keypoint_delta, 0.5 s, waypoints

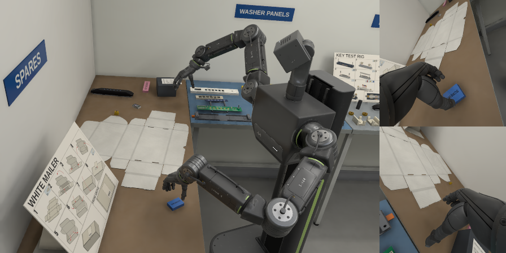R 36 771 1699, 0 100 0, -92 0 -38, 81, tips 13 -10 103, 18 89 104, 3 90 105, -11 90 102, -24 88 86. L 26 853 961, 2 100 -3, 61 -4 -79, 53, tips 13 -9 105, 18 -73 106, 3 -76 105, -10 -74 102, -24 -77 91. Base. Camera 1709, 4 51 86, 100 -8 0

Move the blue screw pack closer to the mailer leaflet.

R500500500499501500499500500 L499525494503499496499500504t500503499i500501500m500502500r500501500l500501501
